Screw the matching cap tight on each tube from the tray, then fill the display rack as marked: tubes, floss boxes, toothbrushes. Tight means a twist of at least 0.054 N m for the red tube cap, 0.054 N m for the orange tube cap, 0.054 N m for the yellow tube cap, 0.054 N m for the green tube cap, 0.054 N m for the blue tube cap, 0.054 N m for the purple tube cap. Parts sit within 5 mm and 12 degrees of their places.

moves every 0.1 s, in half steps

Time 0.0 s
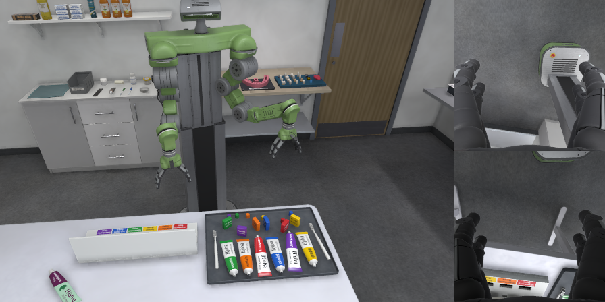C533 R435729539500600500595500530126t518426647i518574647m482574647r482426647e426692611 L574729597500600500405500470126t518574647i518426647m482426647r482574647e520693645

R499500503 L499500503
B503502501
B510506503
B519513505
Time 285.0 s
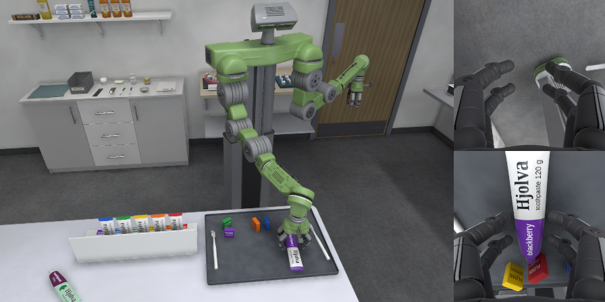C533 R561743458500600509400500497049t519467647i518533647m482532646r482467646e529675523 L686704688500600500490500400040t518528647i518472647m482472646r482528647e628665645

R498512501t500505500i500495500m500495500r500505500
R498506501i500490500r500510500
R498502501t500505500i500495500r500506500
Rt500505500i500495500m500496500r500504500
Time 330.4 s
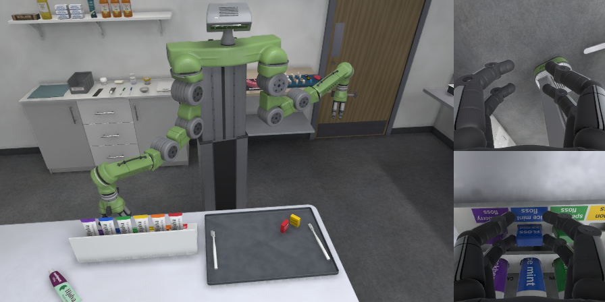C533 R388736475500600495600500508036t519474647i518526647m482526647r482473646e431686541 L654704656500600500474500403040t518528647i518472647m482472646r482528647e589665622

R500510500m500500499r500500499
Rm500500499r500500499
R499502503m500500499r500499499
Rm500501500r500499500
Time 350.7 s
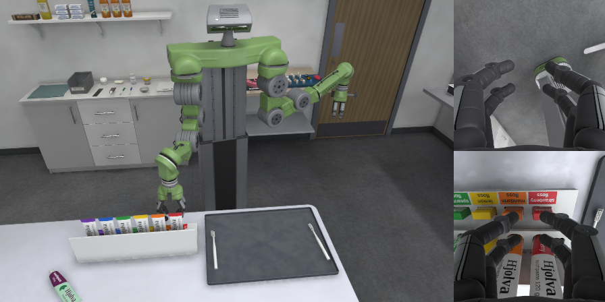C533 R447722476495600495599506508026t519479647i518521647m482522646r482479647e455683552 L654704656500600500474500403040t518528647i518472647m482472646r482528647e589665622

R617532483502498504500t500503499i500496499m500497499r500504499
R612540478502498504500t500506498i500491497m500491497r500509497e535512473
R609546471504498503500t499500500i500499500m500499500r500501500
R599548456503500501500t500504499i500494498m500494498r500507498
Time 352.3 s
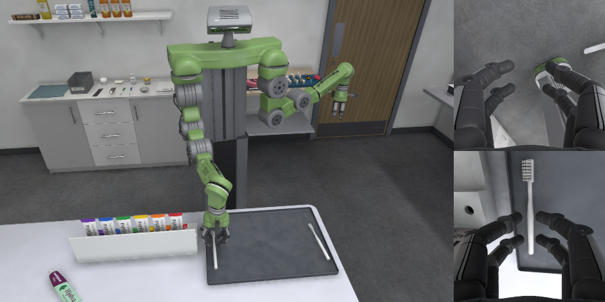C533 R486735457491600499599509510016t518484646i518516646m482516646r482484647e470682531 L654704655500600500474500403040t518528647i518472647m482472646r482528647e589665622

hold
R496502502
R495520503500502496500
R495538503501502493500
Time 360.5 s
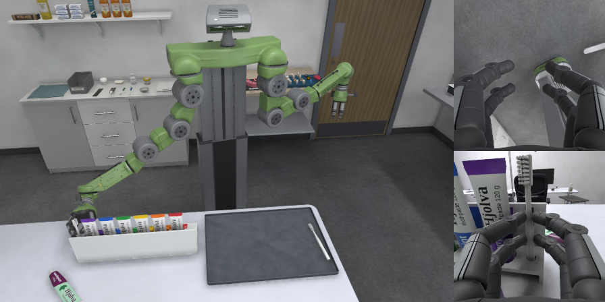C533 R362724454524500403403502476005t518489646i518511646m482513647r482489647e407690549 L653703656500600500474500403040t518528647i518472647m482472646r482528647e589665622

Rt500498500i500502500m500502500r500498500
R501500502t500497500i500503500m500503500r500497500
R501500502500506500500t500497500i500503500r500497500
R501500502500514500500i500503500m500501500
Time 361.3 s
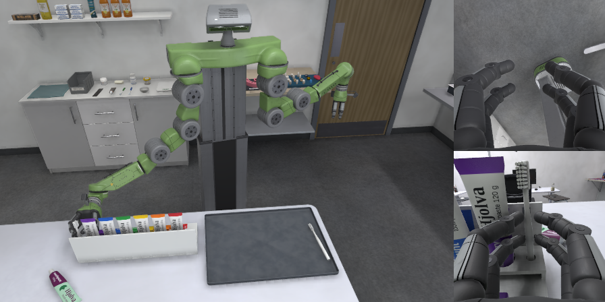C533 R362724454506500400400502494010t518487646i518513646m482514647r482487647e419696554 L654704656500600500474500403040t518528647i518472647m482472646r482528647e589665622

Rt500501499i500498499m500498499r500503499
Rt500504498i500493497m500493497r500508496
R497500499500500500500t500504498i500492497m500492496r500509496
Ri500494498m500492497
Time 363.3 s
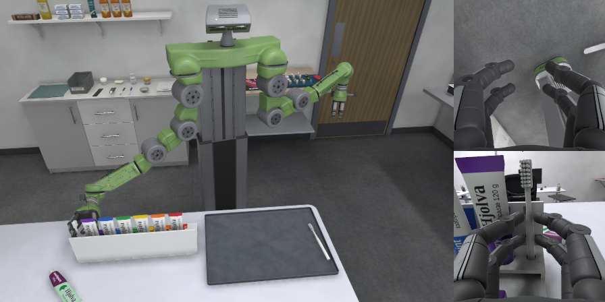C533 R362724454511500401401502489009t518487646i518513646m482514646r482487646e417695553 L653703655500600500474500403040t518528647i518472647m482472646r482528647e589665622

R504496503498516501500i500497500m500496500r500503500
Rt500502499i500495498m500495498r500505498
R497502499t500500501i500499500m500497499r500502499
Rt500499500
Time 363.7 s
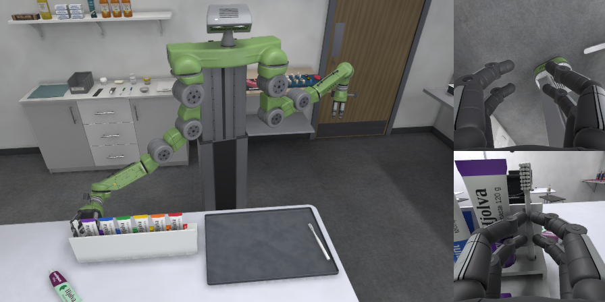C533 R362723454504500400400501496002t518491646i518509646m482512647r482489647e421697555 L654704656500600500474500403040t518528647i518472647m482472646r482528647e589665622

Rm500497500
hold
R500500500500492500500m500496499
R497502499500478500500t500501500r500503499
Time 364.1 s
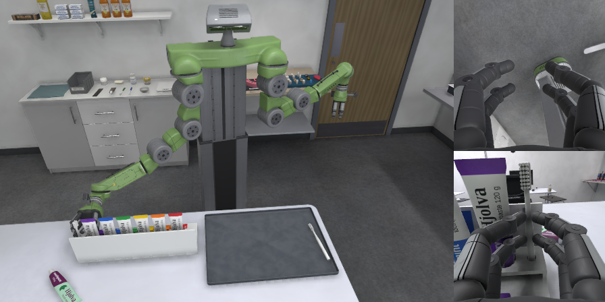C533 R362723454506499400400501494004t518489646i518510647m482512647r482489647e420697554 L654704656500600500474500403040t518528647i518472647m482472646r482528647e589665622

R493502499502470499500t500495500i500505500m500502499r500497499
R493502499502472499500i500506500m500503499r500496499
R496500500500480500500i500505500m500504499r500495499
R498498501500490500500r500497500
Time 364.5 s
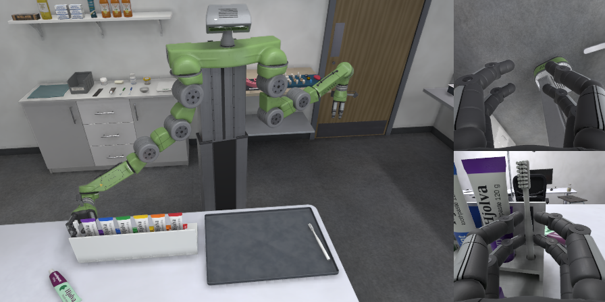C533 R362724454524499403403502476014t518485646i518515647m482514646r482486646e407691549 L653703655500600500474500403040t518528647i518472647m482472646r482528647e589664622

Rm500502500
hold
Rr500500501
hold
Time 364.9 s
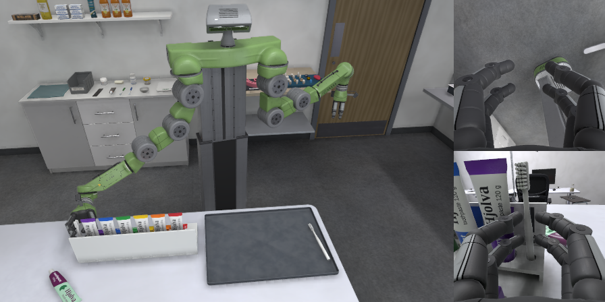C533 R362724454526500403403502474015t518484646i518516647m482515646r482484646e406690549 L654704656500600500474500403040t518528647i518472647m482472646r482528647e589665622

hold
hold
hold
R500498500
hold
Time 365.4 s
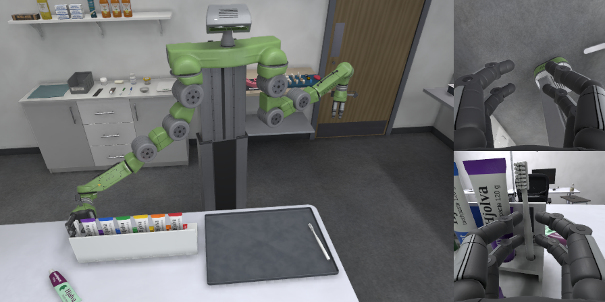C533 R362724454526500403403502474015t518484646i518516647m482515646r482484647e406690549 L653703655500600500474500403040t518528647i518472647m482472646r482528647e589665622

hold
R494500523
R489500548498500505500
R493500557495500539500
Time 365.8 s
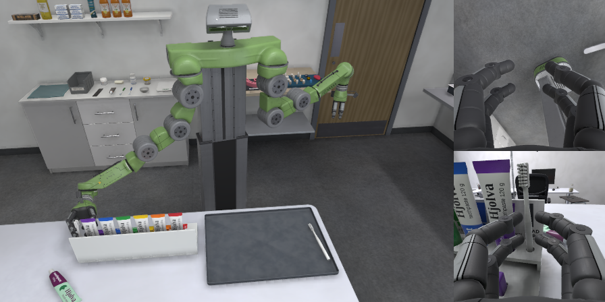C533 R360724460525500403403497475015t518484646i518516647m482515646r482484647e406691551 L653703655500600500474500403040t518528647i518472647m482472646r482528647e589665622

R505500554489498575500
R521500545485494598500
R531500538481490608500
R537502528481488611500
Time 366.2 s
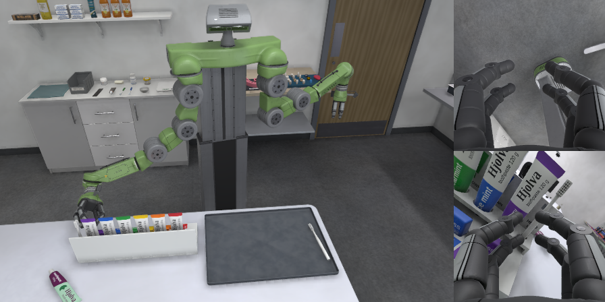C533 R365724469526509404433430475015t518484646i518516647m482515646r482484647e415698559 L653703656500600500474500403040t518528647i518472647m482472646r482528647e589665622

R538502521482486613500
R539502518481482611500
R538500517478478610500
R540502513480474609500
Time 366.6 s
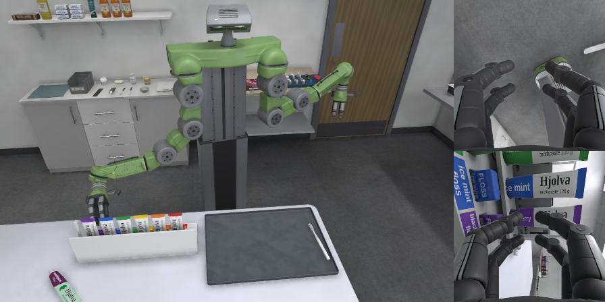C533 R373725473528518406510402484015t518484646i518516647m482515646r482484647e424704563 L654703656500600500474500403040t518528647i518472647m482472646r482528647e589665622

R542502512480470609500
R547502512481466607500
R551500512484464600500
R572500513496462585500
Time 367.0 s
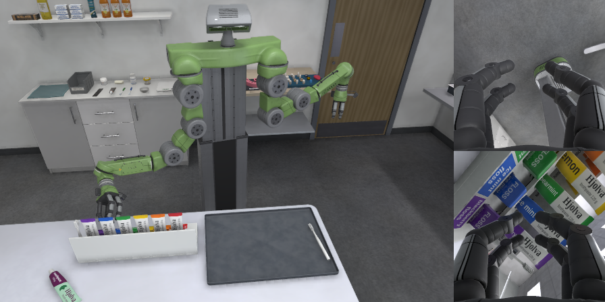C533 R384725476532531411577437506015t518484646i518516647m482515646r482484647e432708565 L653703656500600500474500403040t518528647i518472647m482472646r482528647e589665622

R594500512512462563500
R616500510531468538500
R629498506546476519500
R635496500554482513500
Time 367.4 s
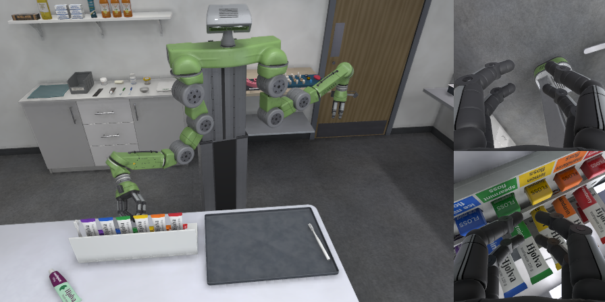C533 R410726478538561430590457511015t518484646i518516647m482515646r482484647e443708568 L654704656500600500474500403040t518528647i518472647m482472646r482528647e589665622

R635494496555486515500
R635492491555492519500
R636490484552496523500
R638488479549500526500
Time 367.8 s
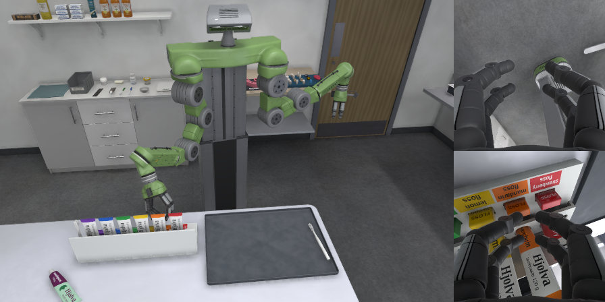C533 R439725477528588461595470501015t518484646i518516647m482515646r482484647e450703566 L654704656500600500474500403040t518528647i518472647m482472646r482528647e589665622

R637488474548504527500
R633486465543508527500
R631490457540510525500
R626506451534510523500
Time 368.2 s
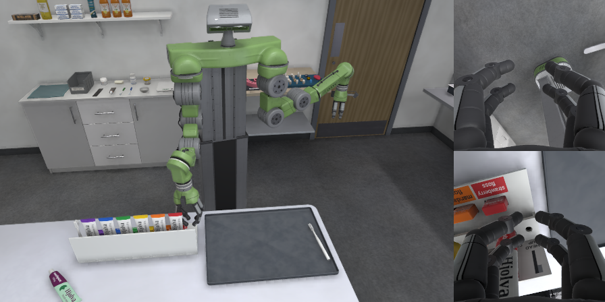C533 R467724470507599490599491489015t518484646i518516647m482515646r482484647e456692550 L654704656500600500474500403040t518528647i518472647m482472646r482528647e589665622

R617526451530508518500
R597550466516506510500
R575562484504504503500
R539544498
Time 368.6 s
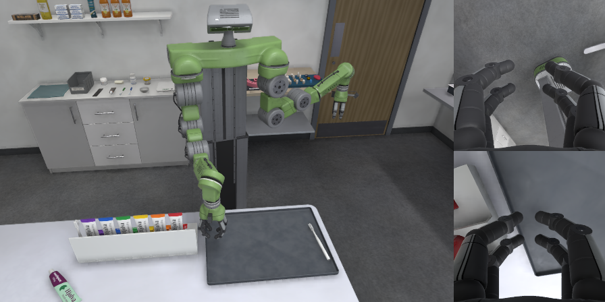C533 R486734464499600501599501485015t518484646i518516647m482515646r482484647e466687536 L654704655500600500474500403040t518528647i518472647m482472646r482528647e589665622

hold
R497502504
hold
hold
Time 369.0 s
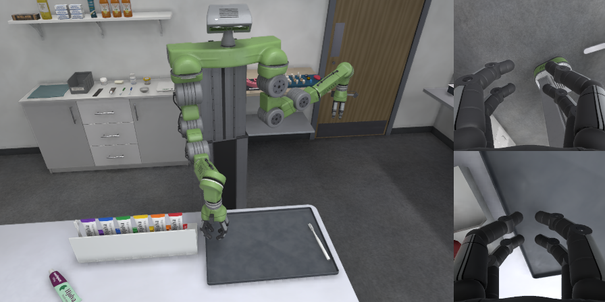C533 R486734464500600500599500485015t518484646i518516647m482515646r482484647e467688537 L654704656500600500474500403040t518528647i518472647m482472646r482528647e589665622

hold
hold
R496502500
hold
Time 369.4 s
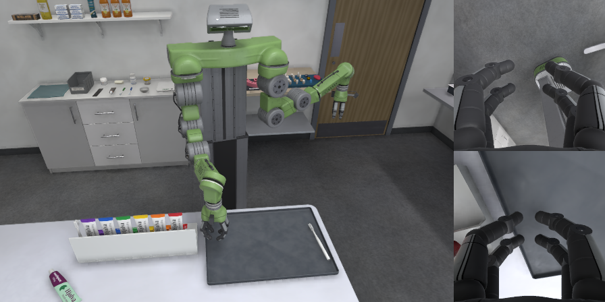C533 R486735464500600500599500485015t518484646i518516647m482515646r482484647e467688537 L654704655500600500474500403040t518528647i518472647m482472646r482528647e589665622

hold
hold
hold
B501503503
B504511511
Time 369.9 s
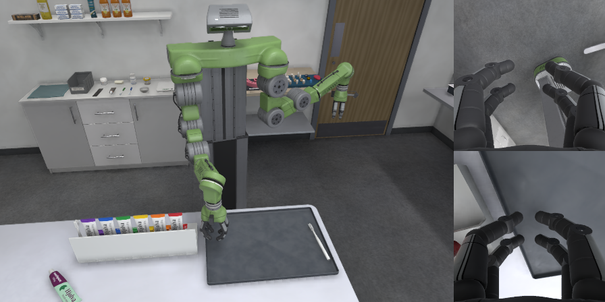C533 R487735464500600500599500485015t518484646i518516647m482515646r482484647e467688537 L654703656500600500474500403040t518528647i518472647m482472646r482528647e589665622

R499498503 B509523523
B513535534
B516544543
B518550550
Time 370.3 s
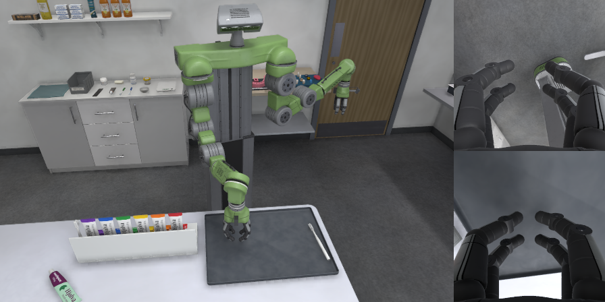C533 R514735462501600500600499494015t518484646i518516647m482515646r482484647e488688533 L662703669500600500483500401040t518528647i518472647m482472646r482528647e602665630

B519554553
B519554553
B517551550
B515544545
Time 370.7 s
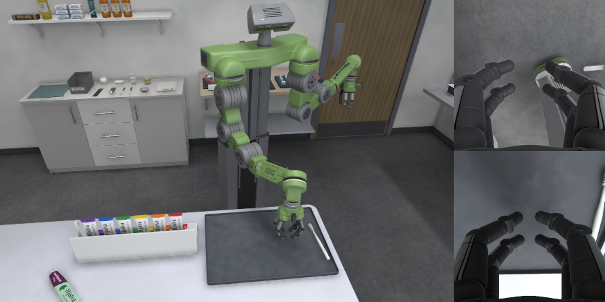C533 R562735466500600500600501510015t518484646i518516647m482515646r482484647e524688532 L677704693500600500499500400040t518528647i518472647m482472646r482528647e621665645

B513536537
B509524525
B505512512
hold
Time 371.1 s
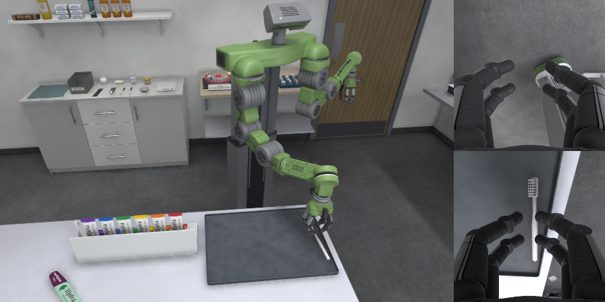C533 R586735471499600500598501518015t518484646i518516647m482515646r482484647e543688533 L682704707500600499507499400040t518528647i518472647m482472646r482528647e630664653

hold
hold
hold
hold
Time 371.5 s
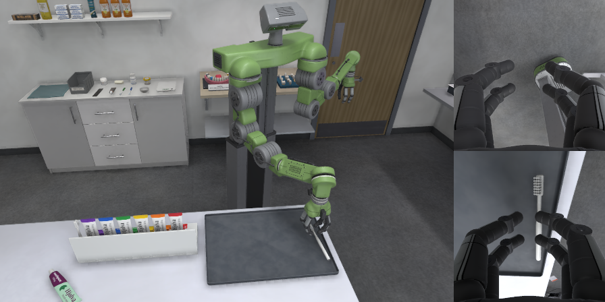C533 R584735470500600500598500518015t518484646i518516647m482515646r482484647e542688533 L680703705500600500507500400040t518528647i518472647m482472646r482528647e630665653

hold
hold
hold
hold
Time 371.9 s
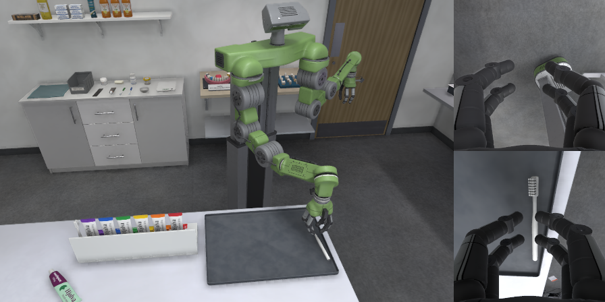C533 R585735470500600500598500518015t518484646i518516647m482515646r482484647e543688533 L681704706500600500507500400040t518528647i518472647m482472646r482528647e630665653

R495500498t500499500i500501500r500499500
R501498493501500493500m500501501
R506496486503500485500
R508496480503500480500m500501500
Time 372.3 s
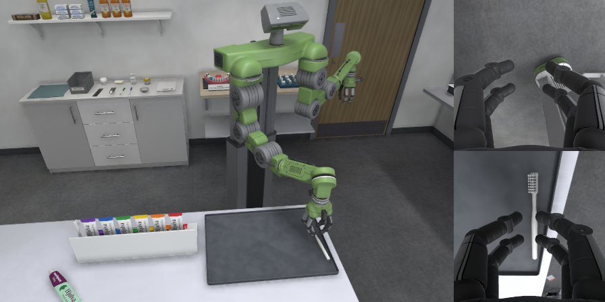C533 R586735469505600501598495518017t518484646i518516647m482516647r482484647e542688531 L681704706500600500507500400040t518528647i518472647m482472646r482528647e630665653

R507496478503498480500
R502496486503498487500
L496498500
R497498499
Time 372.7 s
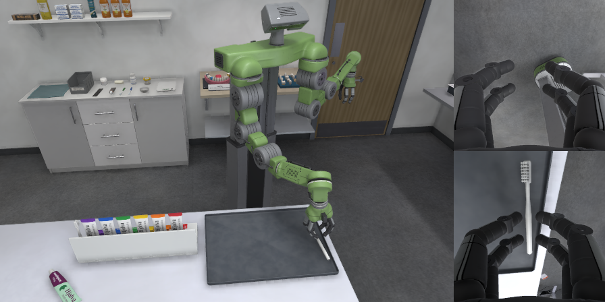C533 R587734465514599503597486519017t518484646i518516647m482516646r482483647e541688529 L681704706500600500507500400040t518528647i518472647m482472646r482528647e630665653

hold
R498504501
R498524501499502498500
R498542501
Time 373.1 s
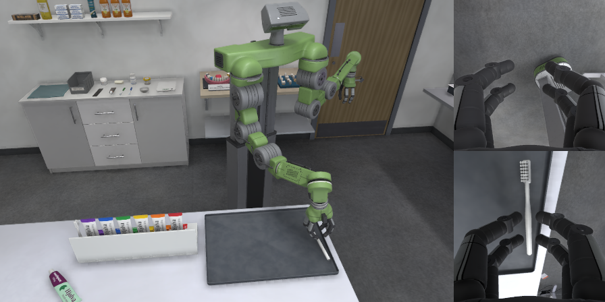C533 R588736465514599503597485518017t518484646i518516647m482516646r482483647e541689529 L681704706500600500507500400040t518528647i518472647m482472646r482528647e630665653

R496544502
R498534501
R498524501
R498516501t500503500i500497500m500498500r500504500
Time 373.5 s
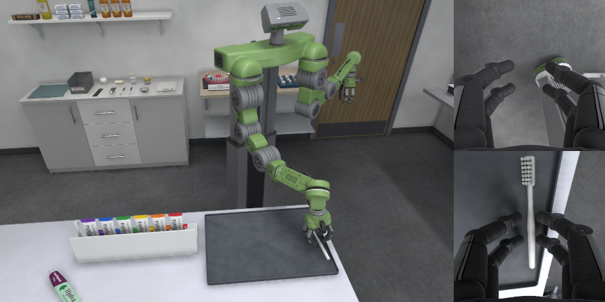C533 R588744466515599503597485518017t518484646i518516647m482517646r482483647e541693530 L681704706500600500507500400040t518528647i518472647m482472646r482528647e630665653

R496510502t500505500i500494500m500496500r500506500
Rm500496500
Rt500504500i500494500m500496500r500506500
Rt500504500i500494500m500495500r500505500
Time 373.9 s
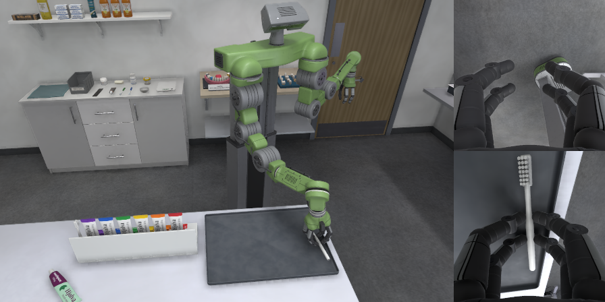C533 R587745466515599502597485518006t518489646i518511647m482513647r482489647e540693530 L681704706500600500507500400040t518528647i518472647m482472646r482528647e630665653

Rt500504500i500494500m500501500r500501500
Rt500501499i500496498m500497498r500504498
Rt500505498i500490495m500490496r500510496
hold
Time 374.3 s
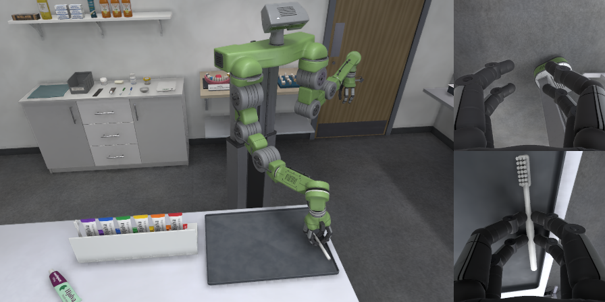C533 R588745466515599502597485518003t518490646i518509647m482513646r482491647e540693530 L681704706500600500507500400040t518528647i518472647m482472646r482528647e630665653

Rt500505498i500491496r500509497
Rm500492497
R496498500
R496480500
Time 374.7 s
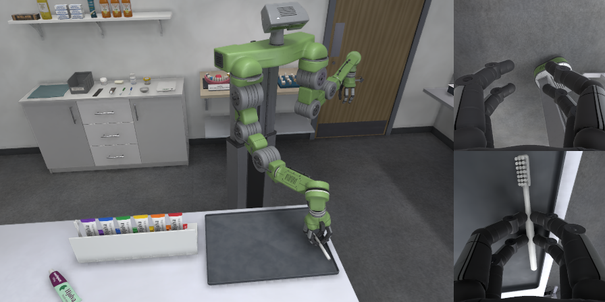C533 R588745466515599502597485518002t518490646i518509647m482512646r482491647e540693530 L681704706500600500507500400040t518528647i518472647m482472646r482528647e630665653

R492460497497504499500
R467448479494520496500
R436446459489538492500
R407450446485552483500
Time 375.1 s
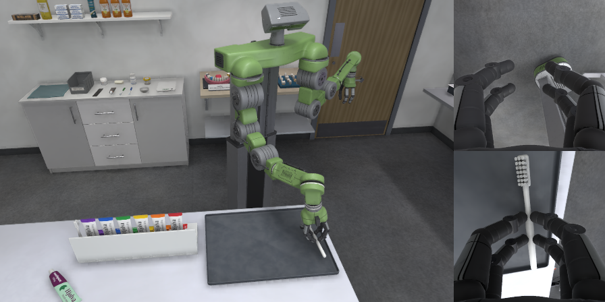C533 R581735461518598495598483504002t518490646i518509647m482512646r482491647e537691531 L681704706500600500507500400040t518528647i518472647m482472646r482528647e630665653

R388456448482562473500
R379462457481570463500
R377466466484572456500e441534555 Le500498500
R381470478490572449500
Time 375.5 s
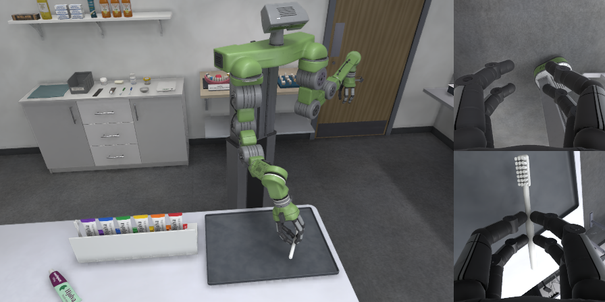C533 R557727451533590471582457462002t518490646i518509647m482512646r482491647e524696540 L681704706500600500507500400040t518528647i518472647m482472646r482528647e630664653

R384474485494572445500
R388476492497570441500
R391480498498570440500
R392482504499570437500
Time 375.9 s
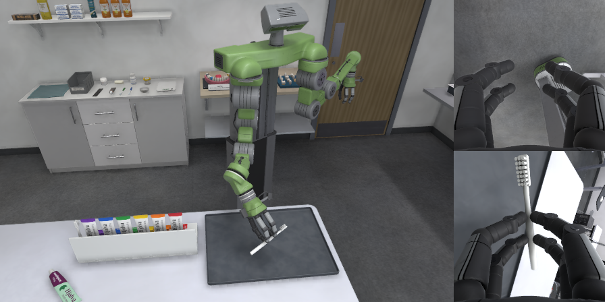C533 R533721448546571446528431433002t518490646i518509647m482512646r482491647e517700553 L681704706500600500507500400040t518528647i518472647m482472646r482528647e630664653

R395484509501568436500
R393486515500566435500
R395486518497566434500
R395488523496562435500
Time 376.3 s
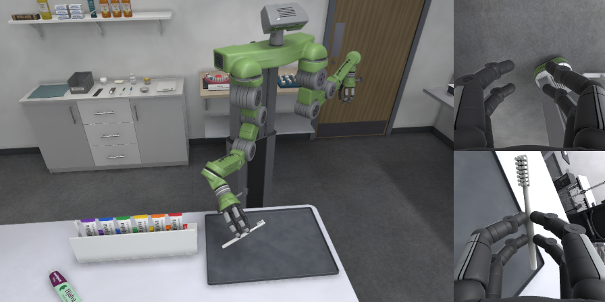C533 R510716450543548423459434436002t518490646i518509647m482512646r482491647e518702565 L681704706500600500507500400040t518528647i518472647m482472646r482528647e630664653

R392488526493558434500
R387488533488554432500
R382490538483550432500
R379492544481540433500
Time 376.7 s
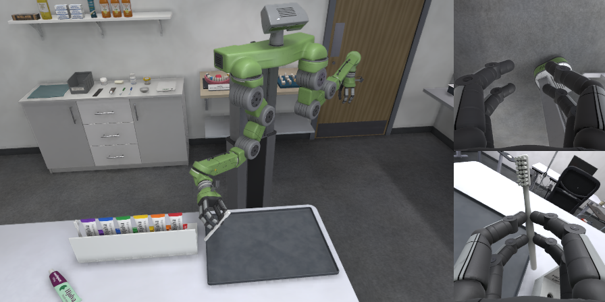C533 R486712457526523406413464467002t518490646i518509647m482512646r482491647e523704570 L681704706500600500507500400040t518528647i518472647m482472646r482528647e630664653

R382496545479530437500
R397502528482520448500
R422510511488512463500
R458510501493504481500
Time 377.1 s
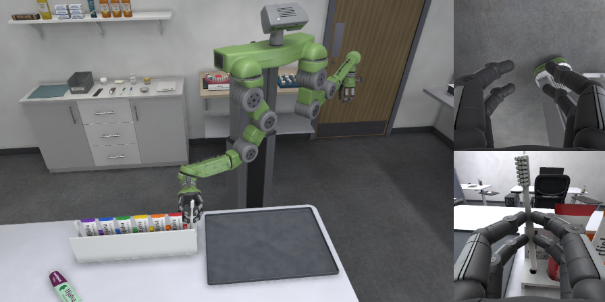C533 R464712464515503401401498485002t518490646i518509647m482512646r482491647e519706567 L681704706500600500507500400040t518528647i518472647m482472646r482528647e630664653

R486506498
hold
R502498499500502500500
hold
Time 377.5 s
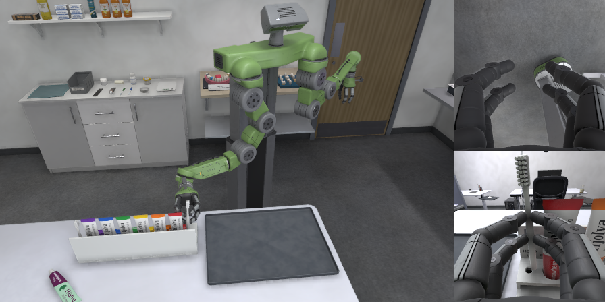C533 R462712464514501401401501486002t518490646i518509647m482512646r482491647e518706566 L681704706500600500507500400040t518528647i518472647m482472646r482528647e630664653

hold
R499502498
hold
R501502497
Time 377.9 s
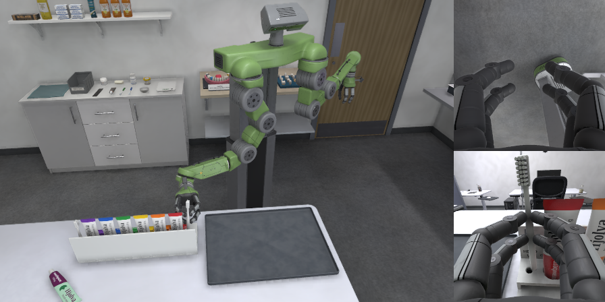C533 R462712464514501401401500486002t518490646i518509647m482512646r482491647e518706566 L681704706500600500507500400040t518528647i518472647m482472646r482528647e630664653

R501502497
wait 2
Ri500493497r500509496
hold
R500502500501498497500
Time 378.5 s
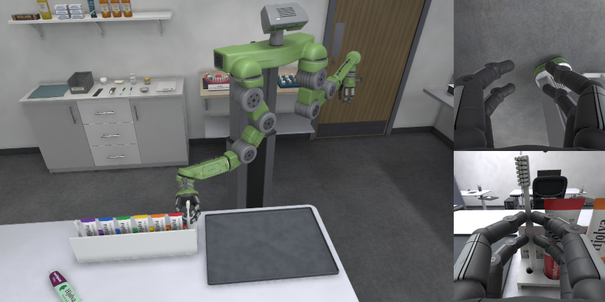C533 R462713464514501401401501486002t518490646i518509647m482512646r482491647e518706566 L681704706500600500507500400040t518528647i518472647m482472646r482528647e630664653

R504506498502498490500
R504516498501498488500
R502530499
R499536498
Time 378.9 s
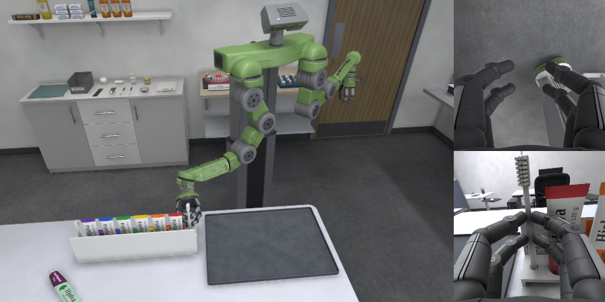C533 R463717464516500401401506484002t518490646i518509647m482512646r482491647e518707566 L681704706500600500507500400040t518528647i518472647m482472646r482528647e630664653

R499538498
R499532498
R500526500
R500516500
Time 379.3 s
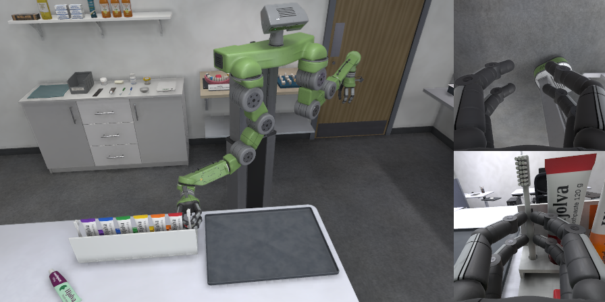C533 R463723463516500401401506484002t518490646i518509647m482512646r482491647e517708566 L681704706500600500507500400040t518528647i518472647m482472646r482528647e630664653

R498512501
R497508499
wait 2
R500500500
hold
